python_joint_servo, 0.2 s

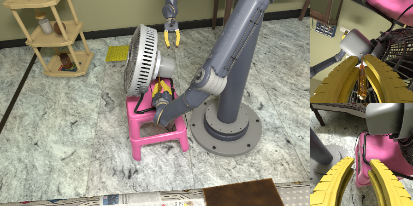R joints 57 51 -123 95 -11 20 -143, 370 -202 658, 0 77 -64, 100 0 0, 35. L joints 34 32 -89 48 -27 85 40, 459 147 661, 0 -100 -5, 87 3 -49, 9. Camera 424 1111 1589, 6 -67 -74, -100 2 -10
right.servo_j([0.992, 0.883, -2.150, 1.650, -0.200, 0.348, -2.501])
right.gripper.move(0.035)
left.servo_j([0.599, 0.560, -1.548, 0.835, -0.476, 1.489, 0.704])
left.gripper.move(0.009)

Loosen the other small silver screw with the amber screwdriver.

right.gripper.move(0.034)
left.servo_j([0.566, 0.550, -1.455, 0.818, -0.547, 1.491, 0.320])
left.gripper.move(0.000)
